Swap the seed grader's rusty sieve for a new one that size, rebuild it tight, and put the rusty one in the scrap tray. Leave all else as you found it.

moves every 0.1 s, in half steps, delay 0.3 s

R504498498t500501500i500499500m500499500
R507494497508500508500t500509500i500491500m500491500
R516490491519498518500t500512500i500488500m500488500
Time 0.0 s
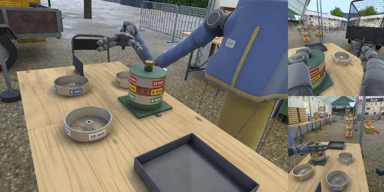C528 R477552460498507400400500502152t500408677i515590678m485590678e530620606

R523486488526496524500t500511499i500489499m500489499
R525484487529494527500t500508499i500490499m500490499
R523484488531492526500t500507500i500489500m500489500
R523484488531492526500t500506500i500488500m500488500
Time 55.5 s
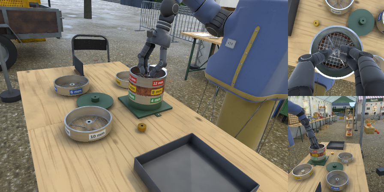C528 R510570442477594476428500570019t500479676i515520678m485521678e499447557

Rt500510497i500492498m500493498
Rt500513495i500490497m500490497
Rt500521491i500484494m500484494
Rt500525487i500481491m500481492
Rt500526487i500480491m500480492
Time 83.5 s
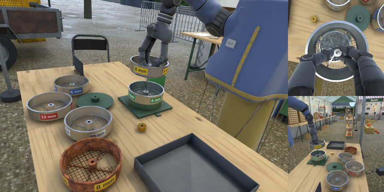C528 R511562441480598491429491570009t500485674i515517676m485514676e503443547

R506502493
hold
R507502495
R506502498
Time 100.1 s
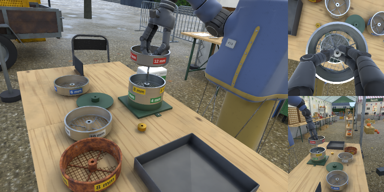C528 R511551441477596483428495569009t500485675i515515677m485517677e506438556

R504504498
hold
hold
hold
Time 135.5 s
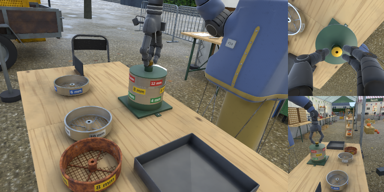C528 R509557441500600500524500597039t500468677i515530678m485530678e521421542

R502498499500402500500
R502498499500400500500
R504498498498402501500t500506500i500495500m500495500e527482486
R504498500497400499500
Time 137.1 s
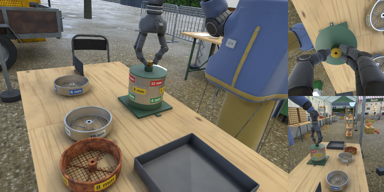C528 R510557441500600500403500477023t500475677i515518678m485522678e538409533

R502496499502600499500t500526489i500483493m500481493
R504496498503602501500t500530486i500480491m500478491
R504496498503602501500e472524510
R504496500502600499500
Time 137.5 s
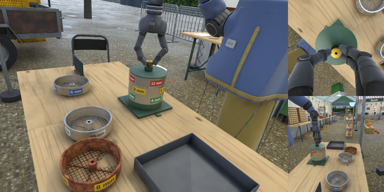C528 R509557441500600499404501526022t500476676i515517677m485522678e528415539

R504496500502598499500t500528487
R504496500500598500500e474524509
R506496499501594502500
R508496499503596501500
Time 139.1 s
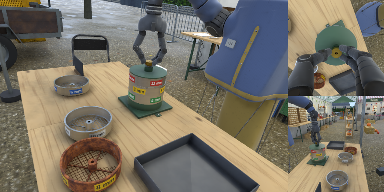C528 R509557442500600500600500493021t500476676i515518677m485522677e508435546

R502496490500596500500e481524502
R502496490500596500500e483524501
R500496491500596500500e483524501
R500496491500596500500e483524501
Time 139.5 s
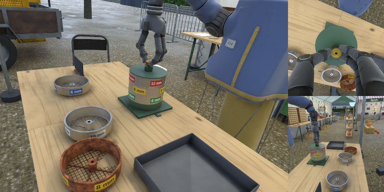C528 R510557442500600500570500428021t500476676i515518677m485521677e504440547

R499496492500596500500e485522500
R499496494500596500500e486524502
R499496494500596500500
R498496494500592500500t500522491i500486494m500484494e490516502
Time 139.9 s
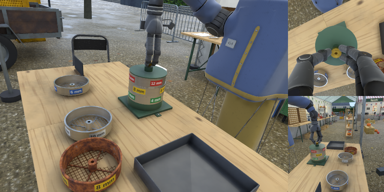C528 R510557442500600500505500400021t500476676i515517677m485521677e501445547

R498496496501578502500t500508497i500495498m500494498e508488499
R500496496501560502500t500499500i500501500m500501500e513480499
R499496498500532500500t500499500i500503500m500502500
Rt500498500i500504500m500503500
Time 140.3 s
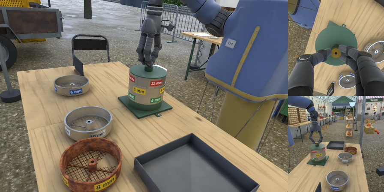C528 R510557441500600500439500421021t500475676i515517677m485521677e498449548

Rt500498500i500504500m500504500
Rt500495499i500511500m500506500
Rt500495500i500509501m500505501
Rt500497500m500504501
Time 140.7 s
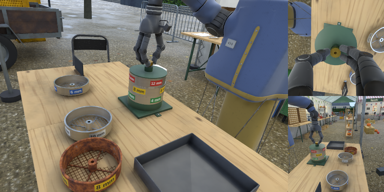C528 R509557441500600500424500435028t500471677i515520677m485523677e500446548

Rt500501500
hold
Ri500501500
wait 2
R504498500500460500500
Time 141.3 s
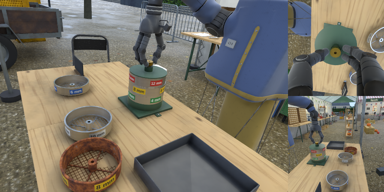C528 R509557441500600500424500434039t500468676i515530678m485529678e500446548

R504498500500420500500e511486500
R502498499498406501500
R502498499498406501500e513482499
R502496499500404500500
R504498498500404500500e514480496
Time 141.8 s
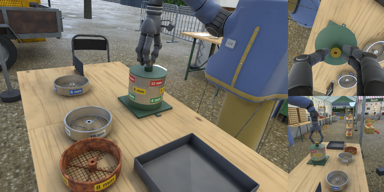C528 R509557441500600500454500411039t500468676i515530678m485529678e501444547

R504498498498406501500
R503496501498404501500e513482501
R502496499498404501500
R502498499500406500500e514482496
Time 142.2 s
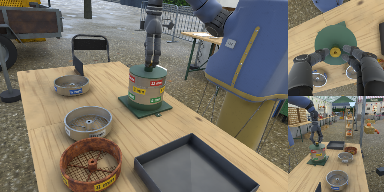C528 R510557441500600500533500405039t500468676i515530678m485529678e505439547

R502498499500406500500
R504498498498404501500e517480495
R504498498497404499500
R502496499498404501500e517480495
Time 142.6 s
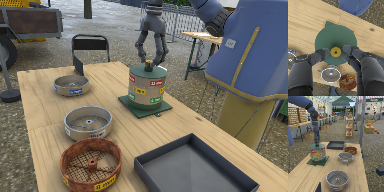C528 R509557441500600500582500443039t500468676i515530678m485529678e508435546

R502498499498404501500
R504496498500400500500e520478491
R504496498500402500500
R503498501498402501500e523478492
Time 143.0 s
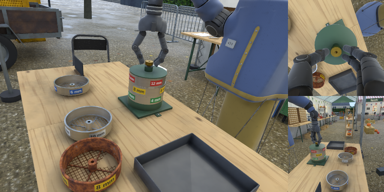C528 R509557441500600500599500512039t500468676i515530678m485529678e512431545

R503498501497400499500
R503496501498400501500e522478490
R502498499498400501500
R504498498498400501500e525478487
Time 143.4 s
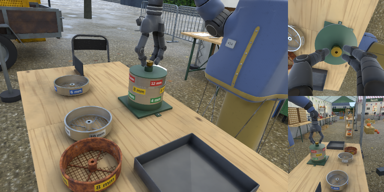C528 R510557441500600500557500582039t500468676i515530678m485529678e518424543

R504498498500400500500
R504496498498400501500
R502498499497400499500e524482490
R503498501499400498500
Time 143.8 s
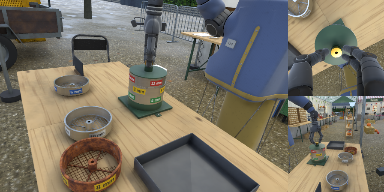C528 R509557441500600500495500600039t500468676i515530678m485529678e523420541

R504496498498400501500t500504500i500496500m500495500
R504498498498400501500i500495500e526480484
R502496499498402501500t500504500i500495500m500494500
R502496499500400500500t500504500i500495500m500495500
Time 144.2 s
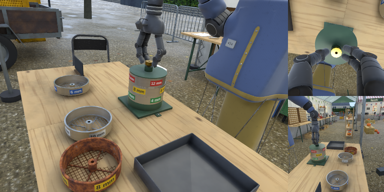C528 R510557441500600500428500569039t500468676i515530678m485529678e529415538

R503498501500400500500t500504500i500495500m500495500e531482480
R502498499499426498500t500499500i500495500m500498500
R502498499500468500500i500495500m500500499
Rt500502499i500499499m500498499
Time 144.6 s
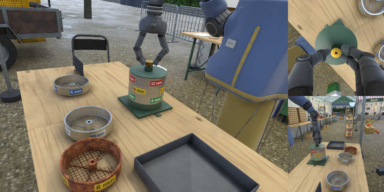C528 R510557441500600500400500501028t500473677i515524678m485523678e536410535

R502498499498500501500t500514496i500491497m500489497
Rt500523492i500486494m500483494
Ri500485494m500483494
R504496498502526499500t500521492e460526517
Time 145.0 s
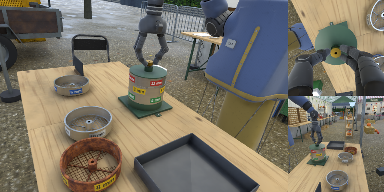C528 R509557441500600500403500477026t500473676i515520678m485522678e539408532

R502496499502568499500t500523490i500485494m500481493e429548533
R500496500500594500500t500521491m500481493
R502496499501600502500t500525490i500484494m500480492
R504496498503602501500t500529487i500481493m500477491
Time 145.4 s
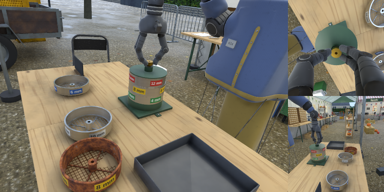C528 R510557441500600500400500492022t500475676i515518677m485521678e536410535

R504496498502602499500e467526510
R504496500502600499500i500481492m500476490
R504496500503598501500
R504496500503596501500e474526509
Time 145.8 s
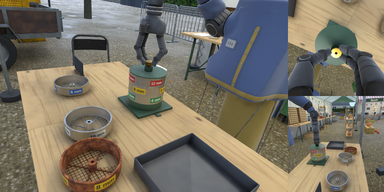C528 R509557441500600500428500569021t500476676i515518677m485520678e524419541

R506496499500598500500
R506496498500596500500e474526509
R506496498502596499500
R506496498502596499500e476524504
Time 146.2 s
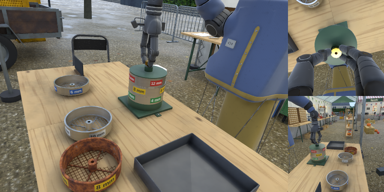C528 R509557441500600500484500599021t500476676i515518677m485520678e520423542

R506496498501596502500
R507496497501596502500
R505496496502596499500e478526505
R505496496502596499500
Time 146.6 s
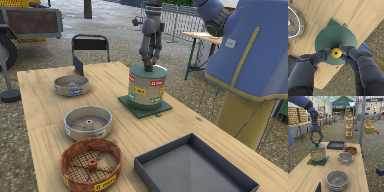C528 R509557442500600500554500584021t500476676i515518677m485521678e514428545

R507496495500596500500e480524504
R507496495500596500500e480524504
R504496494502598499500e479526502
R504496494502596499500
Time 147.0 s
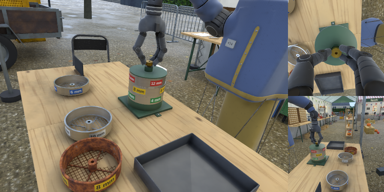C528 R509557442500600500596500527021t500476676i515518677m485520678e510433546

R504496494501596502500e481524502
R504496494501596502500
R503496492500596500500e483524501
R501496493500596500500
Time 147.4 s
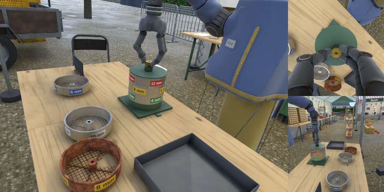C528 R509557442500600500590500456021t500476676i515518677m485520678e506438547

R501496493502596499500e485522500
R499496494502596499500
R500496496501596502500e486522502
R500496496501596502500
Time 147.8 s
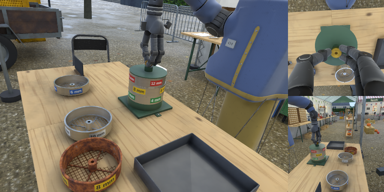C528 R510557442500600500538500407021t500476676i515518677m485520678e503443548

R500496496500596500500e487520501
R500496496500592500500t500520492i500487495m500483493e492512501
R501496497500576500500t500506498i500496499m500495499e508488499
R499496498502554499500t500499500i500501500m500501500e513482499
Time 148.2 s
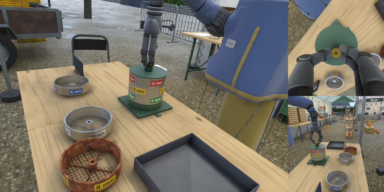C528 R510558442500600500467500406021t500475676i515518677m485520678e500447548

R501496497500530500500t500499500i500503500m500503500
Rt500498500i500504500m500504500
Rt500497499i500506500m500505500
Rt500495499i500509500m500507500
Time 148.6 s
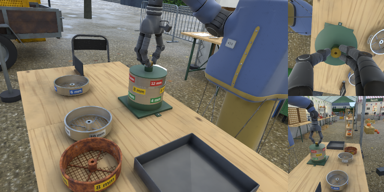C528 R510557441500600500424500435026t500472677i515519677m485522678e501446548

R502498499501498502500t500495500
R503498501501470502500t500498501i500505501m500504500
R504498500500432500500t500501501e508488499
R504498498500412500500
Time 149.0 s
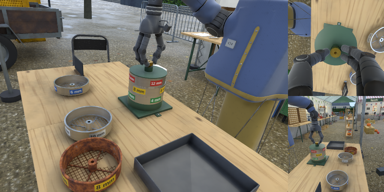C528 R509557441500600500424500435036t500468676i515526677m485527678e500446548

R504496498498406501500e511484500
R504496498498406501500
R504498500499404498500e513482499
R504498498500406500500
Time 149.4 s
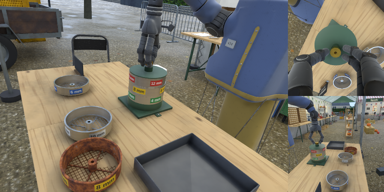C528 R509557441500600500465500406039t500468677i515530678m485530678e502443547

R502496499498404501500e515480495
R502496499498406501500
R503498501498406501500e514482498
R504498500500404500500
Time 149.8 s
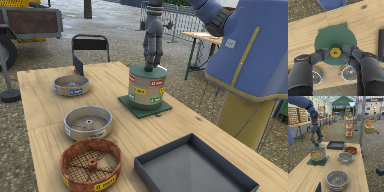C528 R510557441500600500536500407039t500468677i515530678m485530678e506439547

R504498498500402500500e517480493
R504496498498400501500
R504496498498400501500e518480497
R502498499499400498500
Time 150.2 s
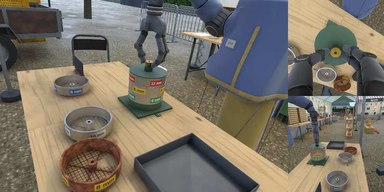C528 R510558441500600500593500462039t500468677i515530678m485530678e510433545

R502498499500400500500e521478493
R504498498498402501500
R504496500498402501500e521478493
R503496501498402501500
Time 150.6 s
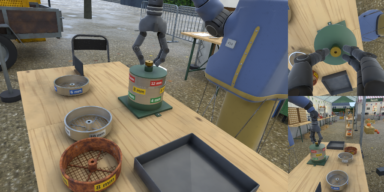C528 R510557441501600500596499528039t500468677i515530678m485530678e513429544

R504498500497400499500e522478490
R504498498499400498500
R504496498498400501500
R503498501498402501500e524482490
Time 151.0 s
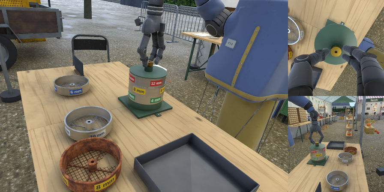C528 R510557442500600500552500585039t500468677i515530678m485530678e519424543

R503498501498402501500
R504498498498400501500e527480486
R502496499498400501500
R504496498500400500500t500504500i500496500m500497500
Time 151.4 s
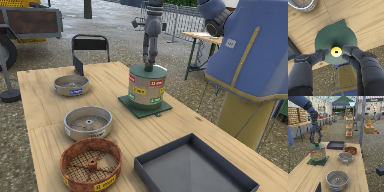C528 R510557442500600500480500598039t500468677i515530678m485530678e525419540

R502498499500402500500t500506500i500495500m500495500e525480483
R502498499497400499500i500494500m500495500
R504498500497400499500t500502500i500499500m500499500e528482484
R504498500498402501500t500506498i500495499m500496499
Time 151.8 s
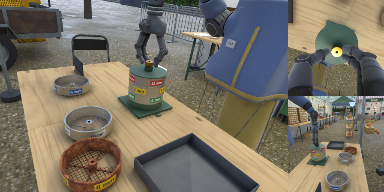C528 R510557441500600500418500558036t500470677i515528678m485529678e531414537

R504496498500424500500t500507498i500494499m500495499
R504496498500462500500t500507498i500494498m500494499
hold
Rt500503499i500496499m500496499
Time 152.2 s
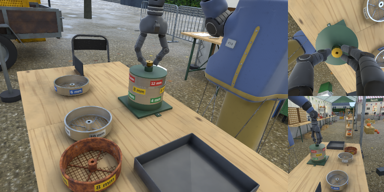C528 R510557442500600500401500489026t500476676i515524678m485525678e538409534

Rt500510496i500491497m500491497
Rt500520492i500483494m500484494
Rt500527487i500477491m500478491
R502496499
Rt500527488m500478492
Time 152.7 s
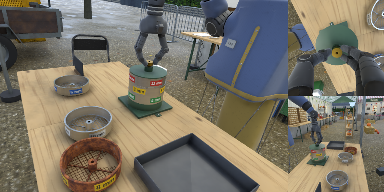C528 R510557442500600500402500479023t500478676i515522678m485523678e539408533

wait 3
R503496497500540500500e437542530
R503496497502582499500e384584554
R501496497502598499500e401578543
R501496497502598499500
R503496497503598501500
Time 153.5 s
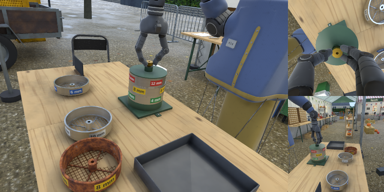C528 R510557441500600500400500500021t500479675i515522678m485523678e534411536

R503496497503598501500e472526506
R503496497501600502500
R503496497501598502500e475524507
R501496497502598499500
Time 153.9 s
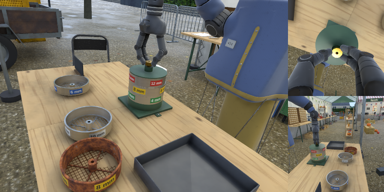C528 R510558441500600500426500568021t500478676i515521678m485523678e519423542

R501496497502598499500e476526506
R502496499502598499500
R504496498501598502500e478524505
R504496498501598502500
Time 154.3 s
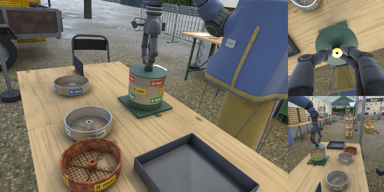C528 R509558441500600500492500600021t500479676i515522678m485523678e514429544

R504496498502598499500e478526505
R503496497502592499500
R503496497502574499500
R503496497500552500500e490514502
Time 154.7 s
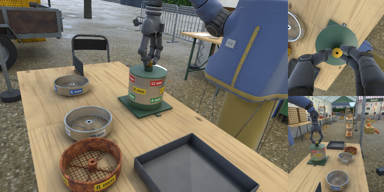C528 R509558441500600500561500579021t500478676i515522678m485523678e509434546

R505496496500524500500
R505496496500506500500
hold
hold
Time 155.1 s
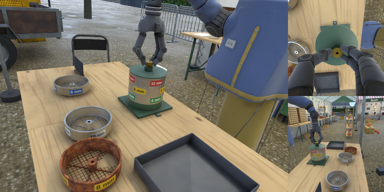C528 R509558442500600500591500541021t500479676i515522678m485523678e507437547

R505496496500526500500
R505496496500554500500
R503496497500566500500e487516501
R503496497502564499500
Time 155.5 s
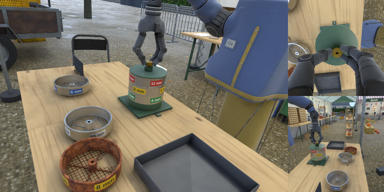C528 R509558442500600500592500538021t500479676i515522678m485523678e507437547

R505496496502560499500
R505496496500552500500
R503496497500530500500
R504496494500510500500
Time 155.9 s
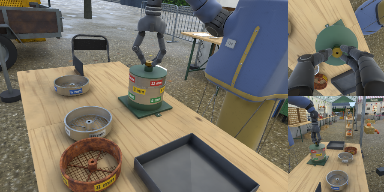C528 R509558442500600500600500491021t500478676i515522678m485523678e504440547

R504496494
hold
R502496495500504500500
R502496495500526500500e498504501
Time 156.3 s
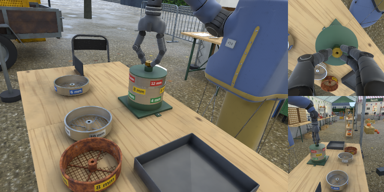C528 R509558442500600500596500472021t500478676i515522678m485523678e503442547

R505496496500552500500
R505496496500564500500
R503496497500564500500e488514503
R503496497500560500500
